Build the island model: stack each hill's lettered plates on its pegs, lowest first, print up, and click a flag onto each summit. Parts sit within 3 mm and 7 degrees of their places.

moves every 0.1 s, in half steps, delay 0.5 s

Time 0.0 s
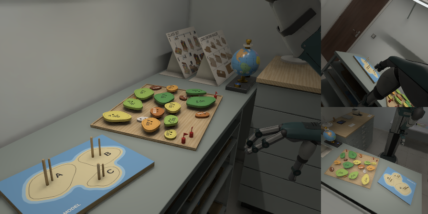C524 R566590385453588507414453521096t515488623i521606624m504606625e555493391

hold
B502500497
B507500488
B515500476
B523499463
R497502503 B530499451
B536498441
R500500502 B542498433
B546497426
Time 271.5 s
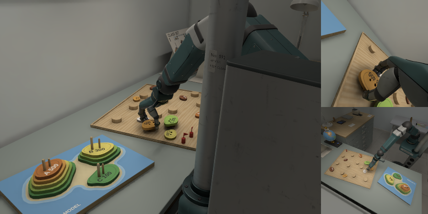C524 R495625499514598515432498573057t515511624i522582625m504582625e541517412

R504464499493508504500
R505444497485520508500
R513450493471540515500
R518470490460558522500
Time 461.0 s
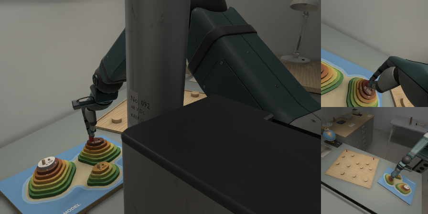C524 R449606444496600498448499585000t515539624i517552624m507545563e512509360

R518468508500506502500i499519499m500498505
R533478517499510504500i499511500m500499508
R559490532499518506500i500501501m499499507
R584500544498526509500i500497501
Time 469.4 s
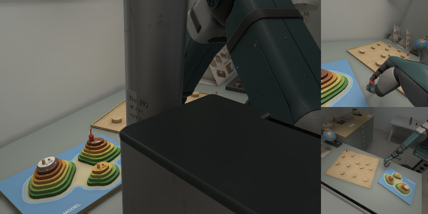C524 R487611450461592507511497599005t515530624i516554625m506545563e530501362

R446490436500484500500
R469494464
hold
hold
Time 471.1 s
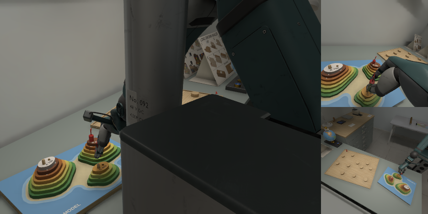C524 R461605418460592496486498599005t515530624i516554625m506545563e521491345

R500516500
R500512500
hold
hold
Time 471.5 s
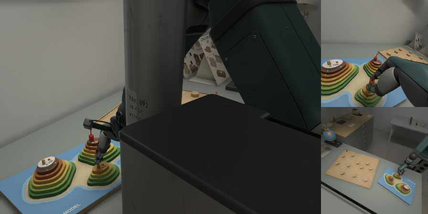C524 R460611418460592496486498599005t516531624i516555626m506545563e519494348

hold
R500506502
R500510502t499508498i501492497
hold
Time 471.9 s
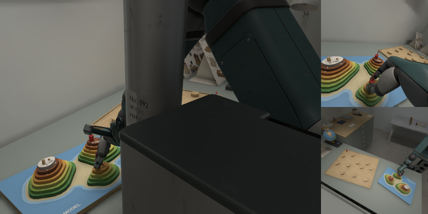C524 R460614417460592496486498599004t517530624i516554626m506545563e518496350

hold
R500504500
hold
R500500500500500500500
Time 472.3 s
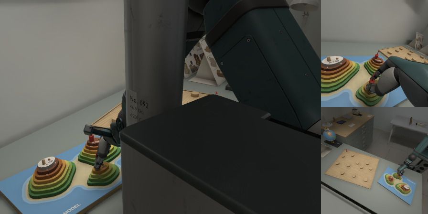C524 R460614417460592496486498599005t517530624i516554626m506545563e518496350

hold
hold
hold
R500500500
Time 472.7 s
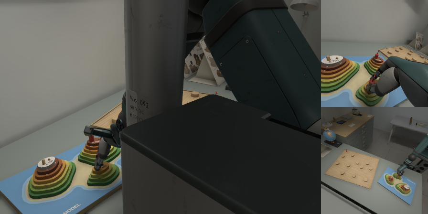C524 R460615418460592496486498599005t516529624i516553625m506545563e518496350

hold
hold
hold
Ri501494498
Rt500504499i500497499
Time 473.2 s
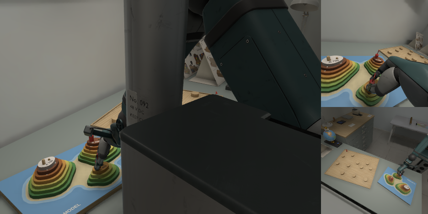C524 R460615417460592496486498599005t516530624i516553625m506545563e518496350

Rt500499500i500501500
Rt500497500i500502500
Rt500496500i499504500
Rt500495500i499511500m500499503
Rt500497500m500498504
Rt500502500m500499508
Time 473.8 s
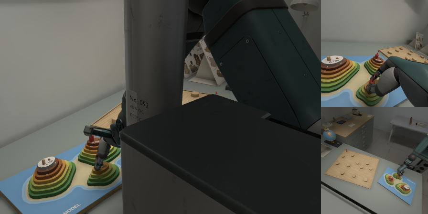C524 R460615417460592496486498599005t515529624i516554626m506545563e518496350

Rt500504500
hold
Rm500500502
R503492497m500500502
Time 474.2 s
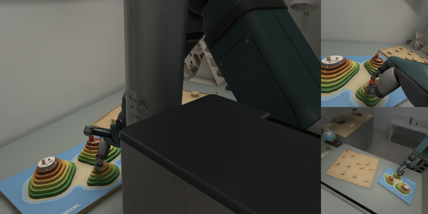C524 R460615418460592496486498599013t515525624i516561625m506544565e518496350

R507478494m500500502
R507476494m500500502
hold
hold
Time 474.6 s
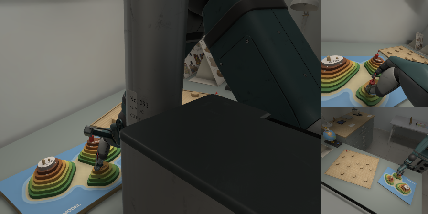C524 R460615418460592496486498599013t515527624i515566626m506544571e518496350

Rt500501500i500498500
Rt500505500i500495500
Ri500494500
Rt500505500i501494500
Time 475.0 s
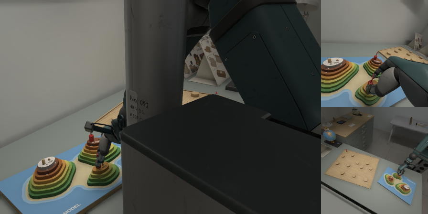C524 R461611417460592497486498599012t515528624i515566626m506543574e519494348

Rt500505500i501494500
Ri501494500
Rt499499500i500494500
Rt500502499i500497499
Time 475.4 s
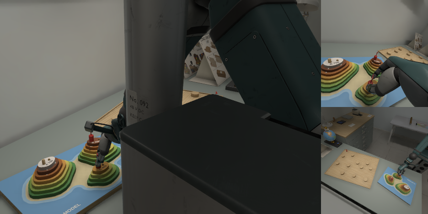C524 R461611417460592496486498599010t515529624i515564626m506543574e519494348

R500500500t501507498i501494498m500500499
Rt501510497i501494497m500500497
hold
Ri501494498m500500497
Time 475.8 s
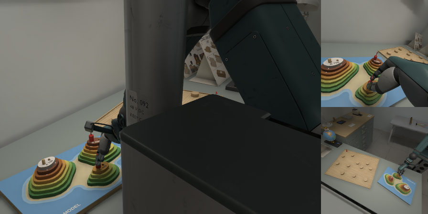C524 R461611417460592496486498599002t515534625i516557626m506543574e519494348

Rt500505499m500500497
Rt500505499i501495498m500500497
Rt500506499i501494498m500500497
Rt500508498i501492497m500500497
